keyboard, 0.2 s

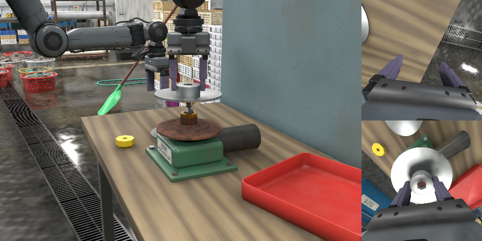R 17 183 868, 0 100 0, 100 0 0, 57. L -86 299 1322, 0 100 0, -52 0 85, 94. Camera 380, 0 30 95, 100 0 0

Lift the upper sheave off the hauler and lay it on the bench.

R> a2 r16 s26 x10
